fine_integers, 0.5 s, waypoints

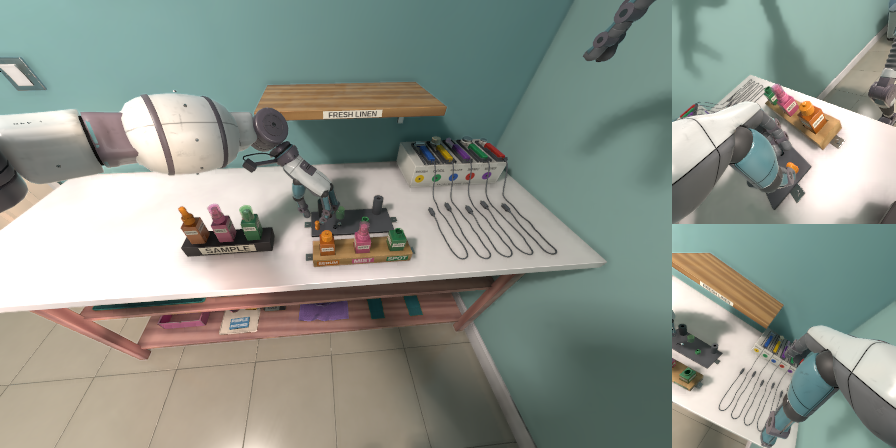R 556 -464 465, 0 0 -100, 100 0 0, 119, tips 21 -14 152, 30 130 154, 6 130 155. L 714 7 73, -1 0 -100, 35 93 0, 30, tips 21 -33 154, 34 -83 155, 9 -83 154. Base. Head -5 45. Camera 228 -8 519, 70 -7 -71, -10 -100 0
55646,-46353,46464,22213,22199,3,11900,2129,-1357,15191,2995,12959,15360,574,13029,15451,71362,661,7339,-5649,-30797,-20,3033,2144,-3271,15359,3375,-8345,15490,900,-8342,15444,0,0,0,-958,7893

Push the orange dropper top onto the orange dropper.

55595,-46291,46360,22220,22207,6,11900,2124,-1353,15192,2996,12954,15362,572,13023,15453,71981,562,6280,-4989,-30999,-29,3023,2162,-3280,15362,3376,-8338,15492,916,-8405,15375,12,84,-8,-951,7884
